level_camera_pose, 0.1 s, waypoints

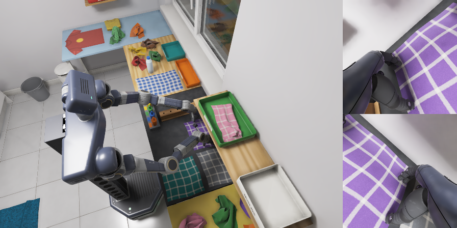R 209 1313 638, 1 100 1, 93 -1 37, 82, tips 15 -2 125, 24 95 126, 7 96 125, -10 40 66, -22 39 59. L 154 1311 837, 2 100 0, -97 2 -23, 83, tips 15 2 125, 24 -96 125, 7 -96 126, -10 -40 66, -22 -39 59. Base. Camera 1338, -5 82 57, 100 6 0
R552828410501600501593499537082t500500500i500500500m500500500r500500500l500500500 L538828459502600500403502477083t500500500i500500500m500500500r500500500l500500500 B500500500

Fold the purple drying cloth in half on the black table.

R552828410501600501593498536082t500501500l500499500 L538828459502600500403502477082i500501500l501500499
